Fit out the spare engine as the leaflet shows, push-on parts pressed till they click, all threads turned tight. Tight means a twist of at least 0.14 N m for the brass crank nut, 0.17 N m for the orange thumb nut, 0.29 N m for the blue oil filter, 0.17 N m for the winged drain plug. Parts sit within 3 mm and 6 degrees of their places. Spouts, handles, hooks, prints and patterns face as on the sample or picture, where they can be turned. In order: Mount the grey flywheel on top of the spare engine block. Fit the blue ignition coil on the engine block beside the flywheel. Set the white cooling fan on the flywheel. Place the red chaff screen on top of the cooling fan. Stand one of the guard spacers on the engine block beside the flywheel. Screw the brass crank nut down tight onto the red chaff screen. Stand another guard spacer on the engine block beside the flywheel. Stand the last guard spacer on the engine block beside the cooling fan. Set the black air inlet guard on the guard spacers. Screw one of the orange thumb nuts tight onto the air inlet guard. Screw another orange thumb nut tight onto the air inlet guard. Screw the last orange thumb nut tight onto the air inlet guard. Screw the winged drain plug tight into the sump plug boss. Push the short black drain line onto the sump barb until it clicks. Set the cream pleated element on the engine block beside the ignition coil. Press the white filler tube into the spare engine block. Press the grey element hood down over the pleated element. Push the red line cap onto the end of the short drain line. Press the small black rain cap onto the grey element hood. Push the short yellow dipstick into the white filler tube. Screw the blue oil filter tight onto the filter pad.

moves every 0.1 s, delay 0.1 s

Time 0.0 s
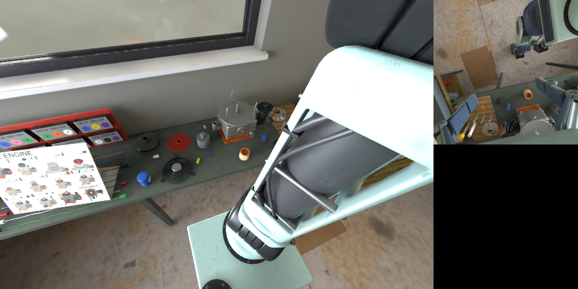C552 R582593325500600500405500468138e524494267

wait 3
Re503500497
hold
hold
Re504500496
hold
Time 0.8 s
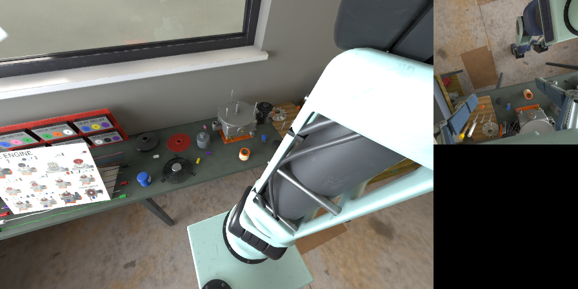C552 R582594325500600500405500468138e524494266

hold
Re504500496
hold
Re506501495
hold
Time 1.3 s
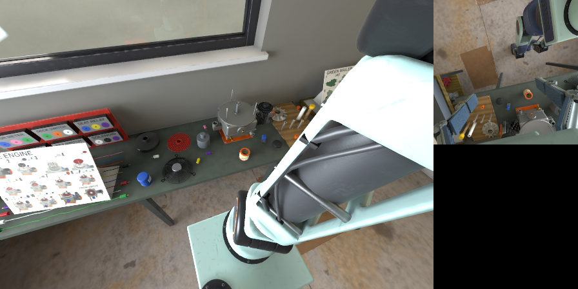C552 R582594325500600500405500468138e526494264

Re506501494
Re508501493
Re509501492
Re509501492
Re510502491
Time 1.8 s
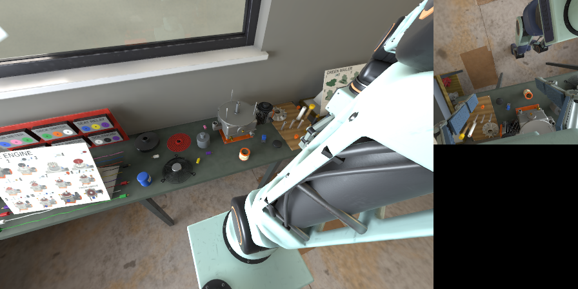C552 R582593325500600500405500468138e530495261

Re512502490
Re515503487
Re518504486
R498500500500500500460e516505487
R493500502500500500460e509503492
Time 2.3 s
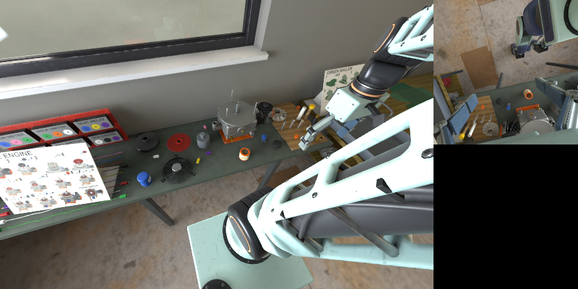C552 R582594325500600500405500468138e539497253

R484500506500500500460e502501495
R472500511500500500460
R462500514501500500460
R455500516501500501460
R452500517502500501500
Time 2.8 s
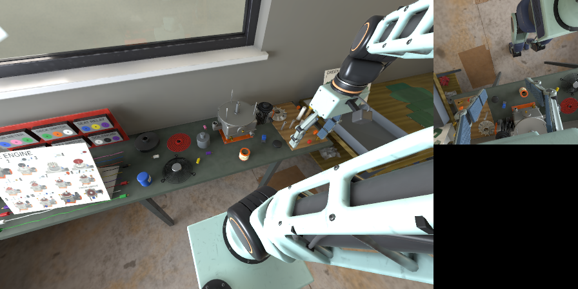C552 R571594329500600500405500468092e539497251

R450500518
R450500517501500501500
R449500518
R450500518502500501500
R450500517
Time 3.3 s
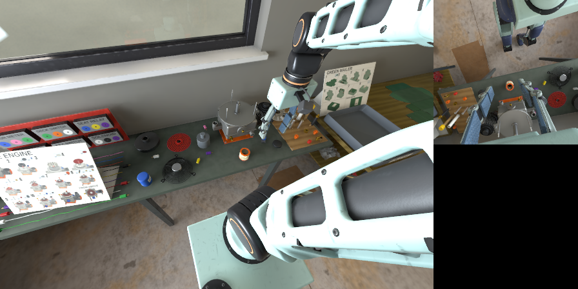C552 R544594339500600502405501468067e537496254

R450500516501500502500
R450499517501500502500e493498517
R450500517502500502500e494498518
R451500516e490498520
R451500516502500501500e484498520
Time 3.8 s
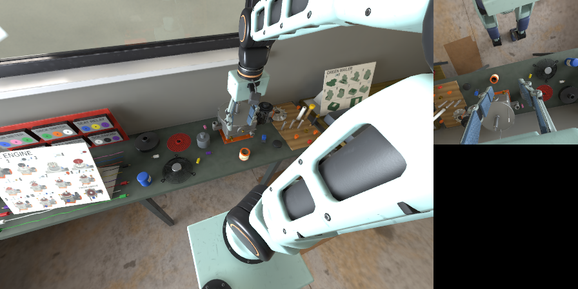C552 R514594348499600505405501468067e531495265

R452500516e479499518
R458500513
R465499511501500501500
R473500509
R483500505
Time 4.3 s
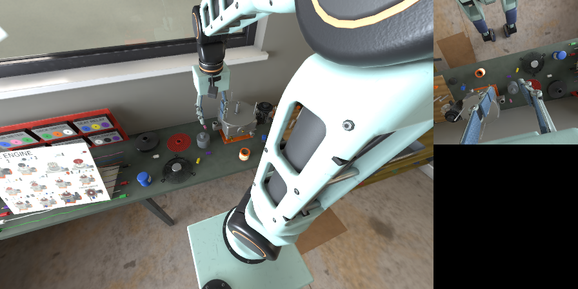C552 R493594355499600506405501469067e521494273

R491500503501500501500
hold
hold
hold
hold
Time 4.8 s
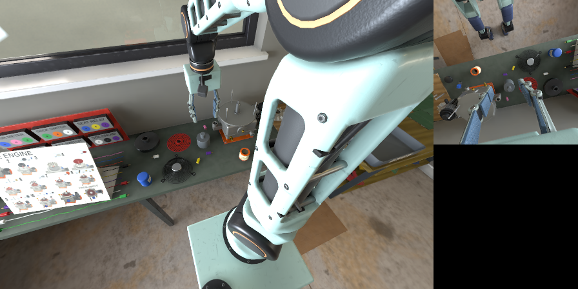C552 R488594357498600507405501469067e518494274

hold
B507500500
B517499500
B522499500
B515500500
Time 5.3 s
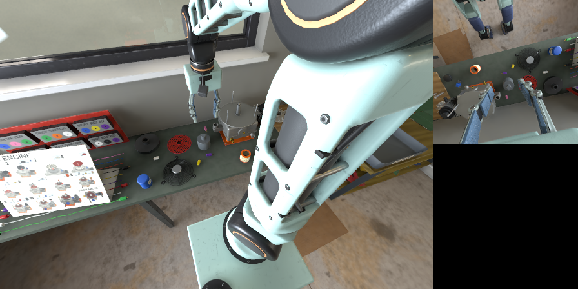C552 R488594357498600507405500469067e519494274

hold
hold
hold
hold
hold
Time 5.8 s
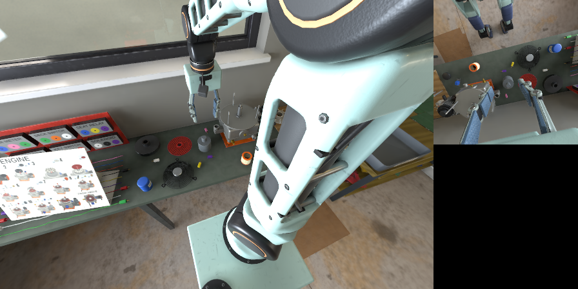C552 R488594357498600507405500469067e519494274

hold
hold
R495503502
R489507503
R479514507
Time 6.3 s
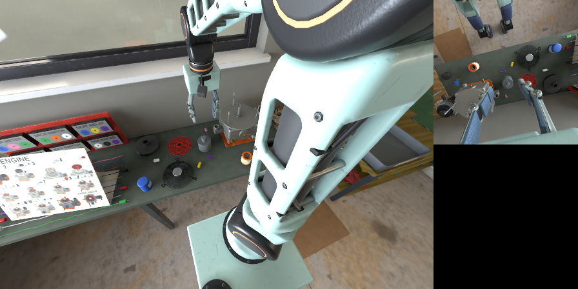C552 R487594357498600507405500469067e518495275

R471520510501500500500
R464525512
R459527514502500501500
R457528515
R457527514502500501500
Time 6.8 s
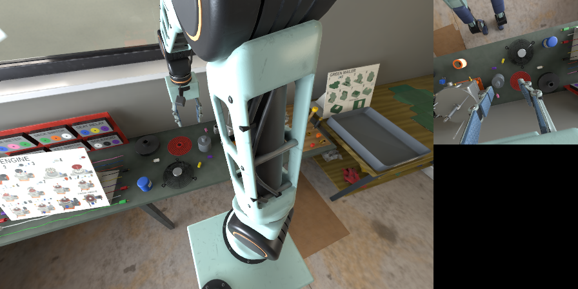C552 R469607363498600508405501469067e503498284

R457528514
R458528514502500501500
R457528514
R457528514502500502500
R457528515
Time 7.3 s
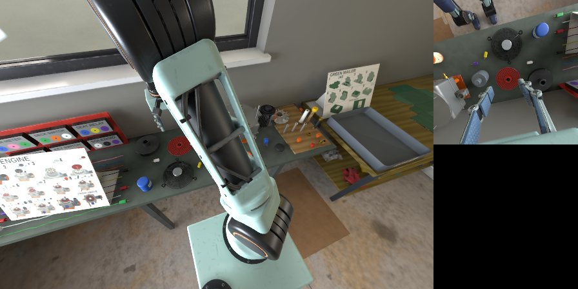C552 R446622371498599510405501469067e484507295

R457528515502500501500
R457528514502500501500
R457528513
R458527514502500501500e471534512
R458527515502500501500e472536511
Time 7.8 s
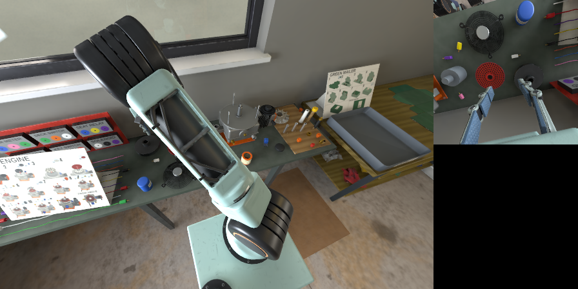C552 R423638379497599512405501470067e467523305

R457528514502500502500
R457528515502500502500
R459527514
R462526512502500501500
R473525509
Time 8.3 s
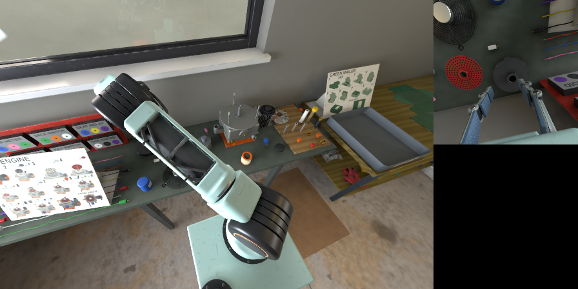C552 R400653386496599514405501470067e454547313

R484524506
R493517504
R498511502
R500505501
hold
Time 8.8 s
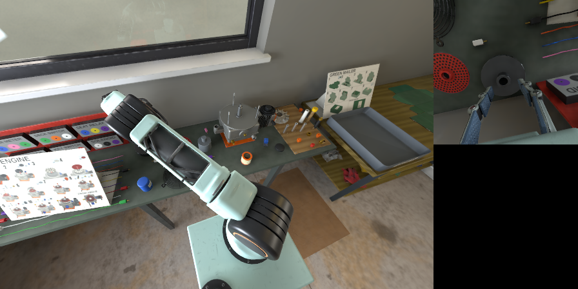C552 R394663389496599516405500470067e450561316

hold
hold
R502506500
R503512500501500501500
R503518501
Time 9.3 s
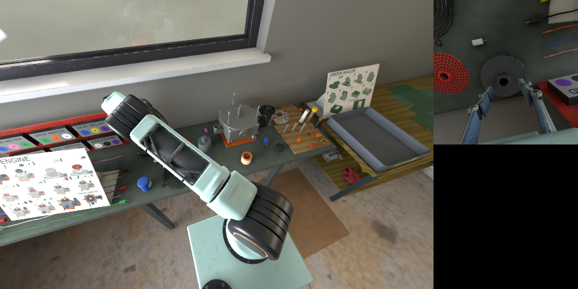C552 R394665389495599516405500470067e450561316

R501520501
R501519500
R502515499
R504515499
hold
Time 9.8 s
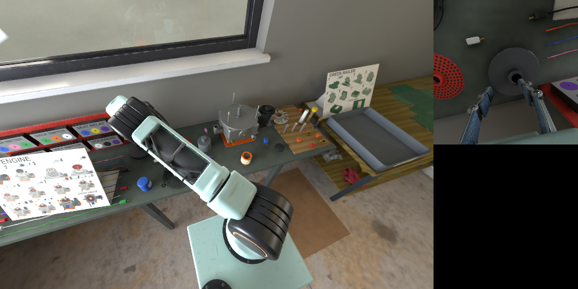C552 R393670390491598517405497470067e450563318

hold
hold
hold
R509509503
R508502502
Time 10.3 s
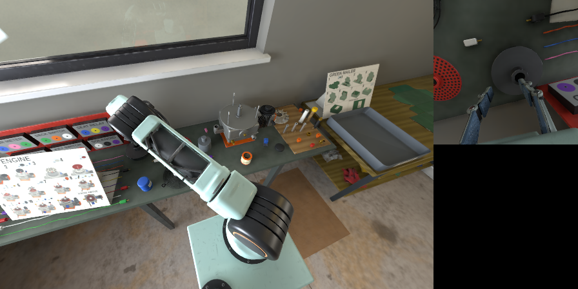C552 R392670389490598516405495469069e450563318

R505490500
R498478496
R484471488
R478472483
R482488486
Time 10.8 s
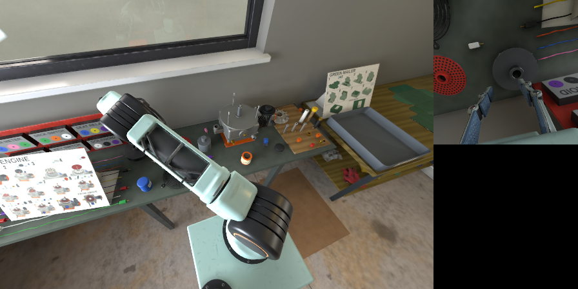C552 R390661385494598516405499470067e450559315

R490503493
R496511497
R498509499
R500505500
hold
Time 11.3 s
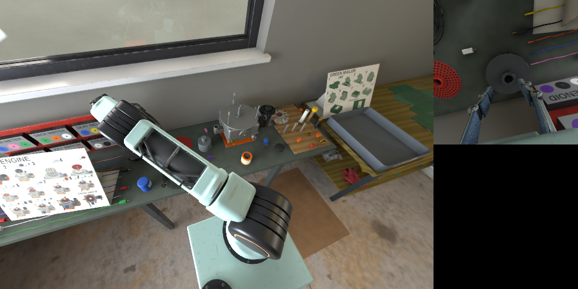C552 R386662382495598517405500470067e447562312

hold
hold
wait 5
R498503499
R496507498
R494514496
